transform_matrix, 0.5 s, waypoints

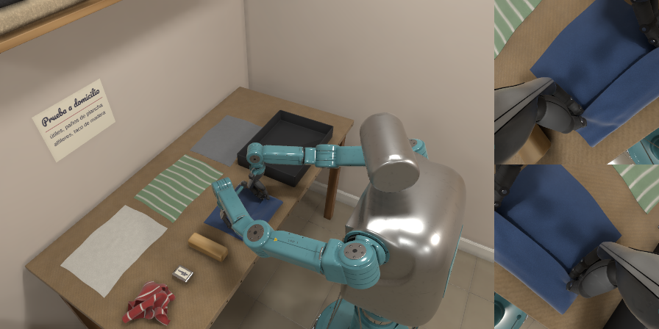R 560 -89 834, -67 0 -75, 75 0 -67, 0, tips 15 39 124, 21 54 126, 4 53 125. L 561 100 834, -67 0 -75, -75 0 67, 0, tips 14 -39 125, 21 -52 126, 4 -54 126. Base. Camera -8 806 2006, 43 -59 -68, -84 -55 -6
right matrix: -0.001 0.746 -0.667 0.560 1.000 0.000 -0.002 -0.089 -0.002 -0.667 -0.745 0.834; gripper: 0.000; thumb: 0.015 0.039 0.124; index: 0.021 0.054 0.126; middle: 0.004 0.053 0.125
left matrix: 0.000 -0.745 -0.667 0.561 -1.000 0.000 0.000 0.100 0.000 0.667 -0.745 0.834; gripper: 0.000; thumb: 0.014 -0.039 0.125; index: 0.021 -0.052 0.126; middle: 0.004 -0.054 0.126
base: 0.000 0.000 0.000

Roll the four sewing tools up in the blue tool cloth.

right matrix: 0.000 0.770 -0.638 0.570 1.000 0.001 0.001 -0.088 0.001 -0.638 -0.770 0.837; gripper: 0.019; thumb: 0.015 0.029 0.124; index: 0.021 0.066 0.125; middle: 0.004 0.065 0.125
left matrix: 0.001 -0.770 -0.638 0.570 -1.000 -0.003 0.002 0.101 -0.003 0.638 -0.770 0.836; gripper: 0.017; thumb: 0.015 -0.029 0.124; index: 0.021 -0.065 0.125; middle: 0.004 -0.064 0.125
